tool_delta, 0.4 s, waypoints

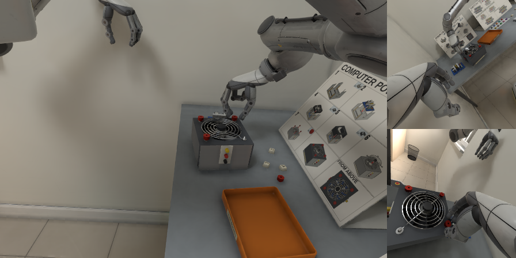R 151 325 665, -3 100 1, -88 -3 47, 23, tips 15 31 134, 25 70 135, 6 70 135, -11 44 67. L -224 168 836, 0 100 0, -100 0 10, 49, tips 13 -18 134, 25 -84 135, 6 -84 135, -11 -84 131. Base. Camera 438, 3 50 86, 100 -7 0

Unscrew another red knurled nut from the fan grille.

R501501501498495589501t500500500i500499500m500500500r500500504 L499500500500500500501t500500500i500500500m500500500r500500500 B500500500
